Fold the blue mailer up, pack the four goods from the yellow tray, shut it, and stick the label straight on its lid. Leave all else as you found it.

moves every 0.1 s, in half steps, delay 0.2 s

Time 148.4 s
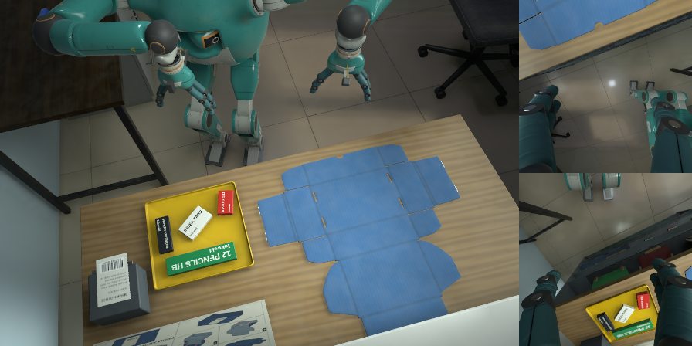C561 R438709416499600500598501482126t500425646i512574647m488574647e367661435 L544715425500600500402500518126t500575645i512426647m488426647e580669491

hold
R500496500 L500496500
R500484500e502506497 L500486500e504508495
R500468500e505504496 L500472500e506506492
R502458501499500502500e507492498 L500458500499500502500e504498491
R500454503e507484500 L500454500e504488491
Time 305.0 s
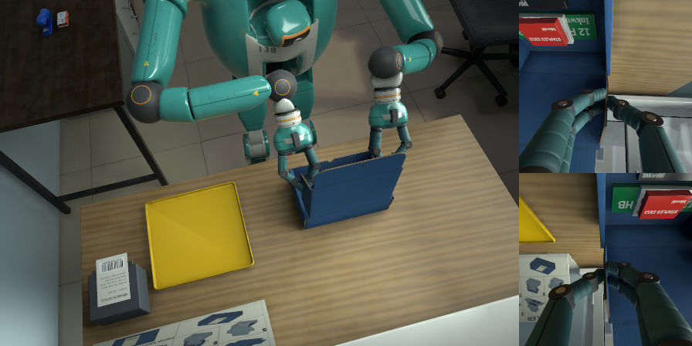C561 R513711354515569430598500521000t500493644i512506646m488507646e428671387 L568712367515570430598500521000t500507644i512495645m488493646e605707456

R504524522470512493500 L489526517469488495500
R497528523467500494500 L494530520466500491500
R493530521463492497500e488540519 L499532520465506489500
R493532519462488499500e486538518 L501534519466510487500
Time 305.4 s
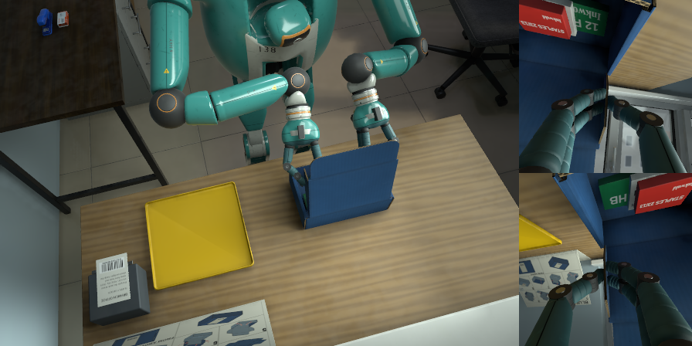C561 R515714358507553416600495505000t500493644i512506646m488507646e438679389 L565716370528553420593506536000t500507644i512495645m488492646e598714460

R492534516464488499500e490530515 L502536517467510485500
R493536514464490499500e497528514 L502538514465508484500
R494534512464492499500 L501536512467508485500
R495532509467496499500 L500534509471506487500
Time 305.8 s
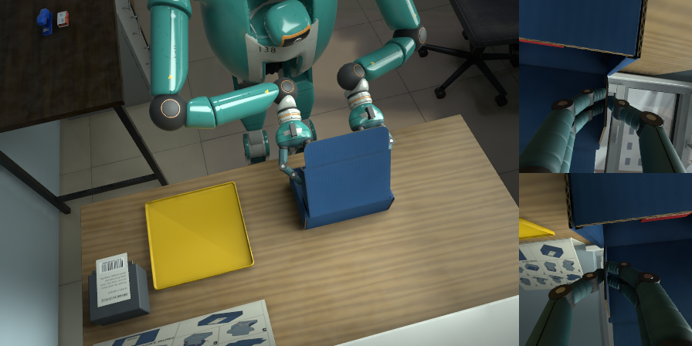C561 R513721362516525405599495516000t500493644i512506646m488507646e435687393 L565722374526525407596505528000t500507644i512494645m488492646e602718481

R497526505476498499500 L501526507476504490500
R499514502487498500500i500477487 L499516502
hold
hold
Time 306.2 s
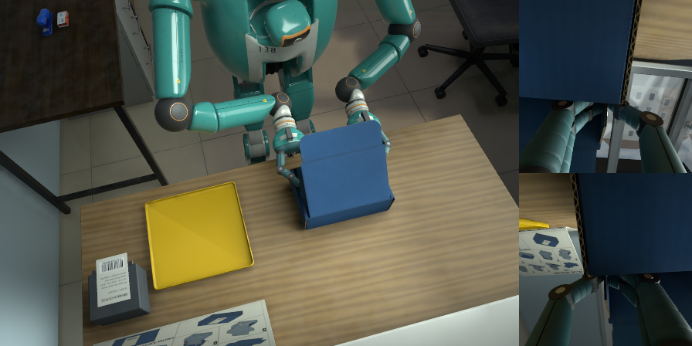C561 R512725363519508402598497519000t500493644i512506646m488507646e437692396 L565727376523507403597503524000t500507644i512494645m488493646e600720488

L500502500t500480489i500517491m500517491
Lt500491496i500507497m500507497
Lt500501500i500499500m500499500
Lt500502500i500498500m500498500
Lt500503500i500497500m500497500
Lt500503500i500496500m500496500
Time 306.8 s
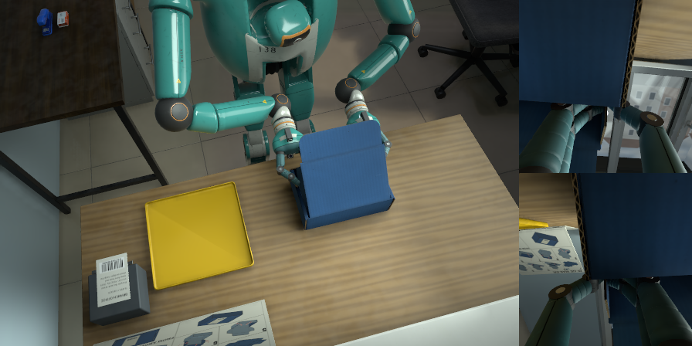C561 R512725363519507402598497519000t500493644i512506646m488507646e437693396 L565727376523507403597502524001t500510645i512493646m488491646e600720488

hold
hold
Lt500502500i500497500m500498500
Li500497500m500498500
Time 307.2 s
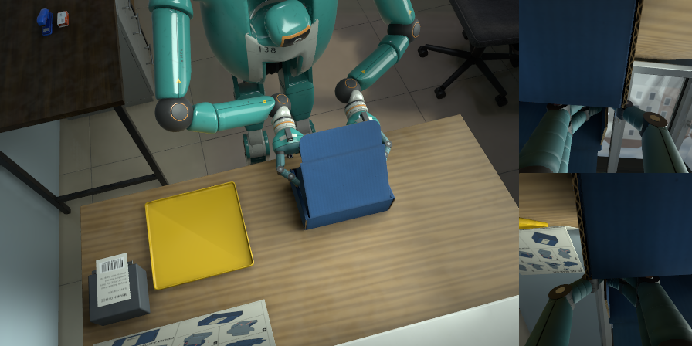C561 R512725363519507402598497519000t500493644i512506646m488507646e437693396 L565727376523508403597502524007t500513645i512489646m488488646e600720488

Lt500503501i500497501m500498500
L495498518e506498510
L489496542i500498501
L488496554
L489496555t500503500i500497500m500497500
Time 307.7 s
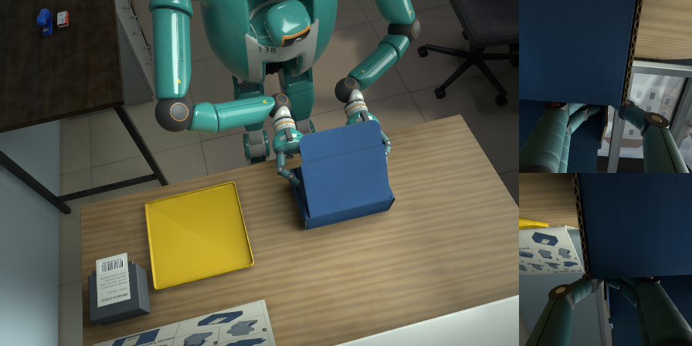C561 R512725363519507402598497519000t500493644i512506646m488507646e437693396 L565727377524507403597502524012t500515645i512486646m488486646e600720489

L511496544t500504500i500497500
L539496529t500503500i500497500m500497500
Rt500523486m500483491 L553494523e543466529
L557494521t500502500i500497500m500497500e546460528
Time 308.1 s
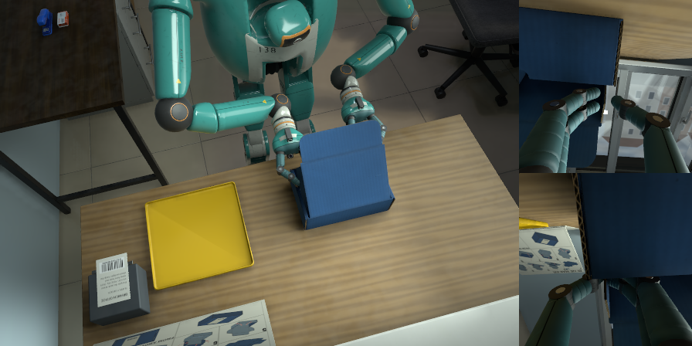C561 R512725363519507402598497519000t500493644i512506646m488508646e437693396 L564726388523508403597502524017t500518645i512484647m488484646e602719498

L548482503511500513500t500510500i500489500m500489500e546462503
L534464477527500530500t500519500i500481500m500481500e549460467
L526456466537500537500t500520500i500480500m500480500e553452437
L524452463539500538500
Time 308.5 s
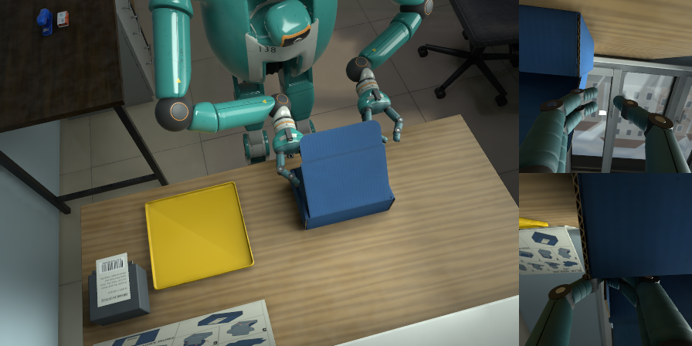C561 R512725363519507402598497519000t500493644i512506646m488507646e437692396 L575723392523512403597505524024t500521646i512480647m488480646e612711503

L523460465540500536500
L523458465539502538500
L506448471536490539500
L474432480533470535500
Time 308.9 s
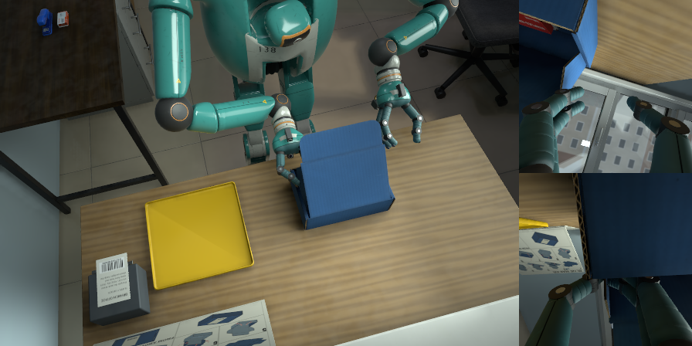C561 R512725363519507402598497519000t500493644i512506646m488507646e437692396 L581714384516543411593524529062t500540646i512461647m488461647e623699488

L448424487533460533500
L443420488533454533500e436474329
L443426488533454531500e443436342
L444440487531456527500e467390372
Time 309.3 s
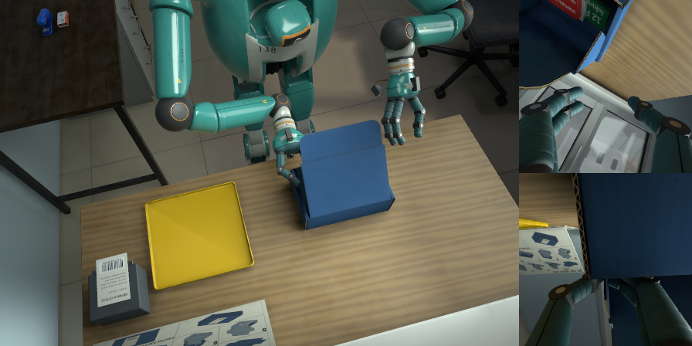C561 R512725363519507402598497519000t500493644i512506646m488508646e437692396 L576698379517570431572539557064t500541646i512460647m488460646e618691453

L446448483529458526500e482364400
L440464476528456528500e468382418
L429480468531452532500e445418424
L424490465533450533500e433442434
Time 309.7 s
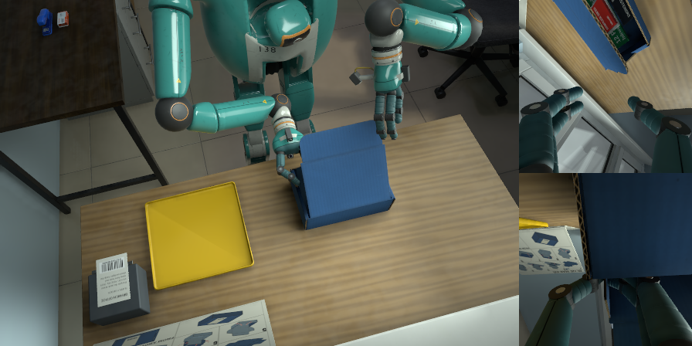C561 R512725363519507402598497519000t500493644i512506646m488508646e437692396 L566687377521585451544536582064t500541646i512460647m488460646e613672434

R500500500 L424498465531450532500e436448449
L428516469531450532500e449456464
L438536477527456530500e465472477
L462544487517472520500e487486491
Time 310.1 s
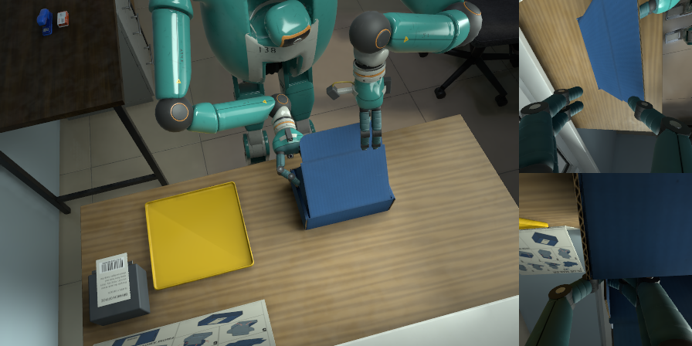C561 R512725363519507402598497519000t500493644i512506646m488508646e437692396 L549684370513597479502521598064t500541646i512460647m488460646e599656420

L487538500e507492504
L498534517e518496509
L498532526e520506510
L496534525e513516509
